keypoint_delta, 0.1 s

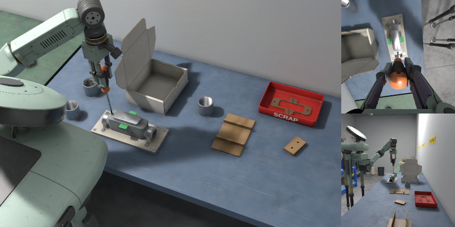R -258 1009 1128, 0 100 0, -57 0 -82, 31. Base. Camera 1249, -3 72 69, 100 5 0

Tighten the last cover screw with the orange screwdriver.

R500500498474500480528500523 B500500500
